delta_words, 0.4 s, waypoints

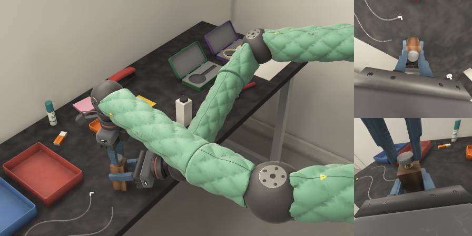R -206 924 898, -97 21 14, 15 0 99, 40. L -194 861 897, 0 100 0, 32 0 95, 29. Camera 986, -2 63 78, 100 3 0

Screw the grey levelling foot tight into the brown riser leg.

R right 0 tipaway 0 close 10 L right 0 cw 19 open 15
